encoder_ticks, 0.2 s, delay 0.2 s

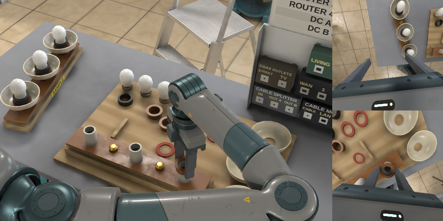R joints 94 68 -86 129 -84 95 -76, 451 -343 967, -1 0 -100, -67 -74 0, 53. L joints -28 135 37 90 129 -90 25, 564 409 1205, 0 0 -100, 0 -100 0, 128. Torso joints 665. Base. Camera -264 -633 1917, 65 31 -70, 43 -90 -1
3113,2818,1073,3520,1093,3130,1186,53,1727,3586,2465,3069,3511,1029,2331,128,665,0,0,2048

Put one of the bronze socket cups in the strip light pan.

3104,2819,1070,3521,1083,3124,1185,39,1727,3586,2465,3069,3511,1029,2331,128,665,0,0,2048
